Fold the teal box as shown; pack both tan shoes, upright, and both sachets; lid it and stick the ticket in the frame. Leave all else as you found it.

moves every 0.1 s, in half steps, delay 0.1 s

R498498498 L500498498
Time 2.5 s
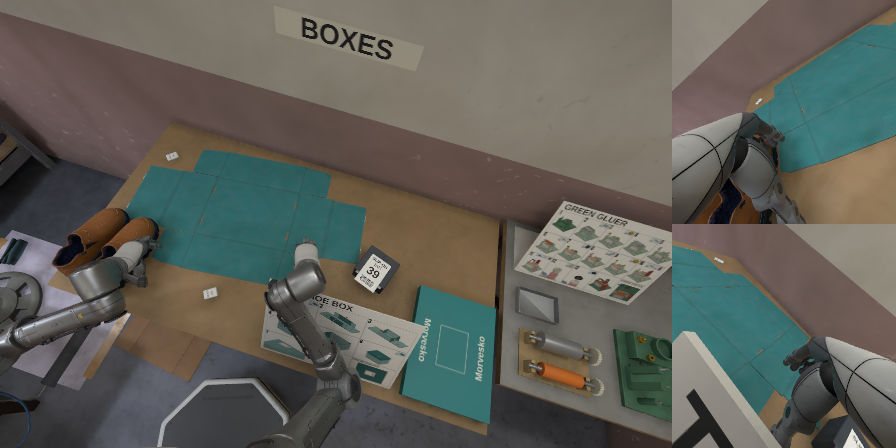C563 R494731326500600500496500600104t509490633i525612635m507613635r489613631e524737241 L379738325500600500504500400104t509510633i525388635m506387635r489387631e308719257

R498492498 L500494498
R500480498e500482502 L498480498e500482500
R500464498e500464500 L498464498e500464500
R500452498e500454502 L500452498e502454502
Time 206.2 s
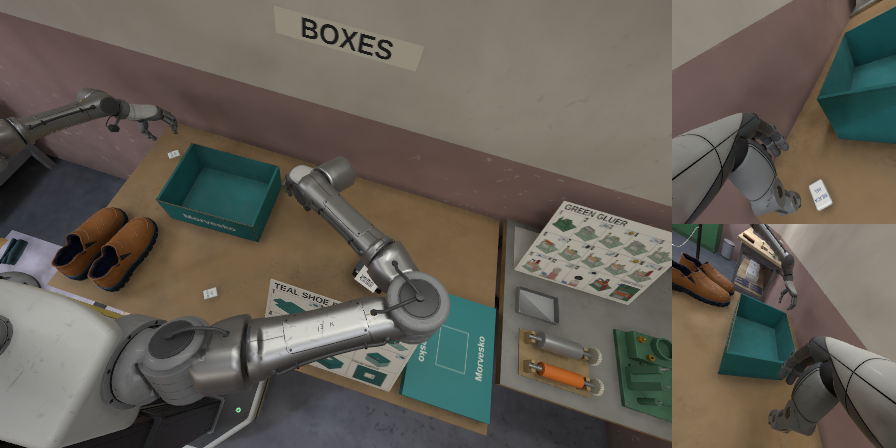C563 R490699368500600500427500568046t513519634i525582636m506582636r488582631e543631278 L356742454509599506417511446061t512488634i525410635m507410635r489410631e296670367

L496532509
L496510509
hold
hold
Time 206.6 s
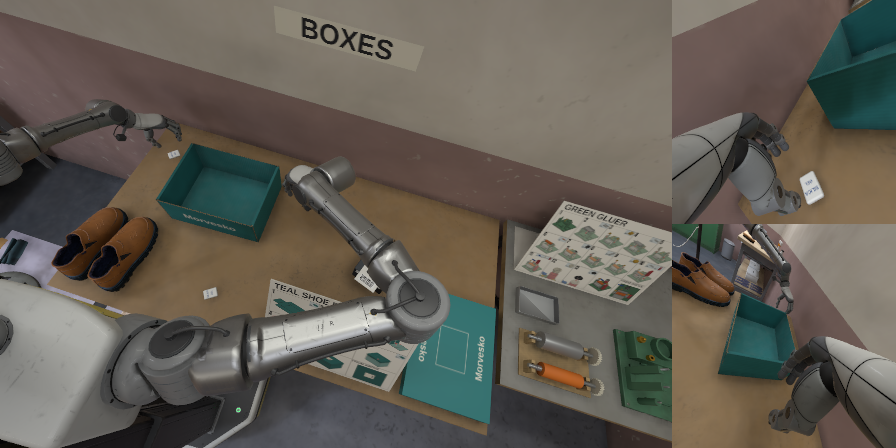C563 R490699368500600500427500568046t513519634i525582636m506582636r488582631e543631278 L356748454509599506417511446061t512488634i525410635m507410635r489410631e297672367

hold
L498506510
L499506508
hold
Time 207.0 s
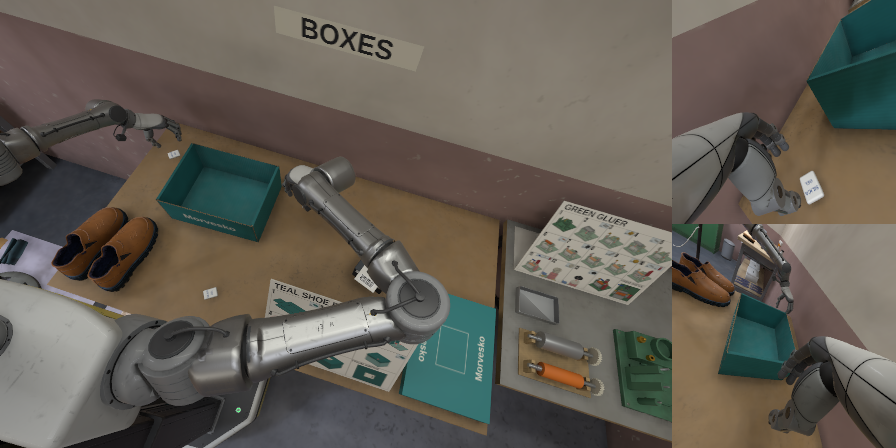C563 R490699368500600500427500568046t513519634i525582636m506582636r488582631e543631278 L356748454509599506417511446061t512488634i525410635m507410635r489410631e297672367

hold
L495534507500504500500
L493560507500506500500
L492564509500504502500
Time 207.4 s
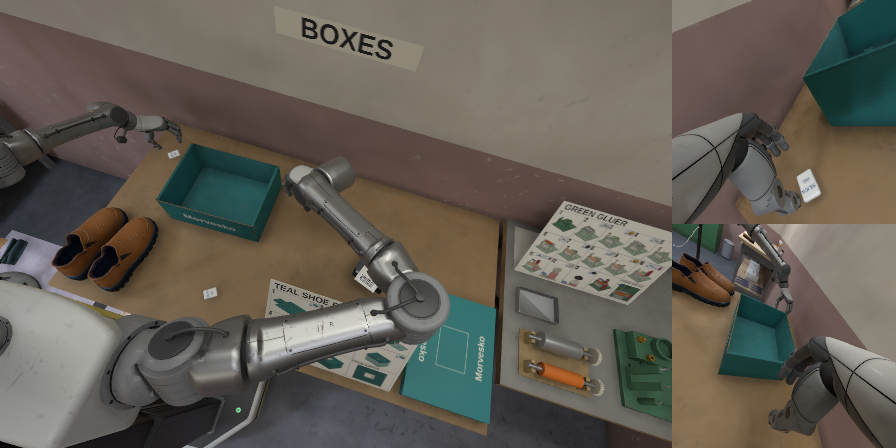C563 R490699368500600500427500568046t513519634i525582636m506582636r488582631e543631278 L356752454509599506416511447061t512488634i525410635m507410635r489410631e298674366

L492552511500502502500
L494544511
L496540511
L496526511
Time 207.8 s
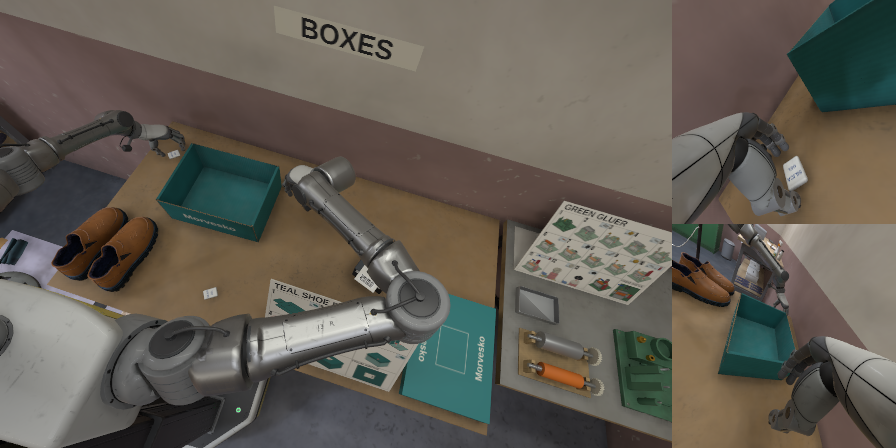C563 R490699368500600500427500568046t513519634i525582636m506582636r488582631e543631278 L355762453509599506415510449061t512488634i525410635m507410635r489410631e305681366

L494520511
hold
hold
Lt501495500i500504500m500503500r500503500
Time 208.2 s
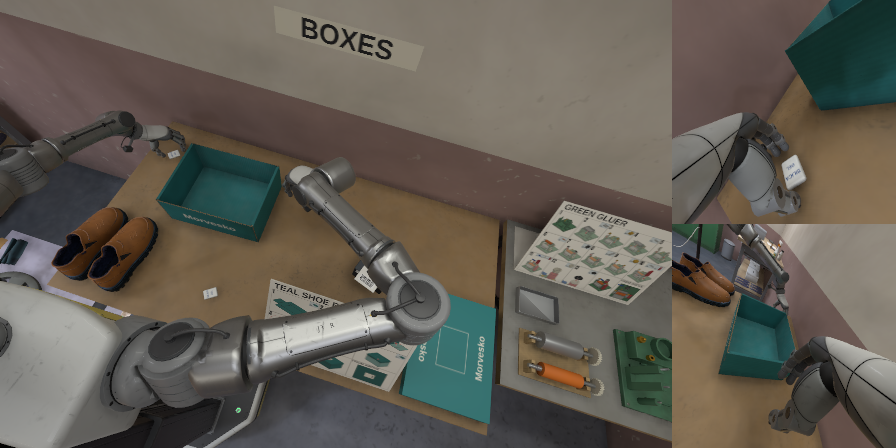C563 R490699368500600500427500568046t513519634i525582636m506582636r488582631e542631278 L355762454508600505415509448061t512488634i525410635m507410635r489410631e308682366

L496518511t501493500i500505500m500505500r500505500
Lr500505500
Lt501494500i500505500m500505500r500505500
Li500505500m500505500r500505500
